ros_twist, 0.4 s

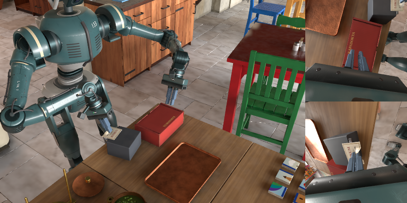R 363 -95 91, 36 15 -92, -86 -34 -39, 0. L 469 190 147, 11 -43 -90, -98 -17 -4, 13. Base. Camera 1224 -723 942, -57 60 -56, 73 69 0

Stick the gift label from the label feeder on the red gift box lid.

right_twist: {linear: {x: 0.002, y: 0.002, z: 0.004}, angular: {x: -0.05, y: 0.12, z: 0.00}}
right_gripper: {position: 0.000}
left_twist: {linear: {x: 0.000, y: 0.000, z: 0.000}, angular: {x: 0.00, y: 0.00, z: 0.00}}
left_gripper: {position: 0.013}
cmd_vel: {linear: {x: 0.000, y: 0.000}, angular: {z: 0.000}}
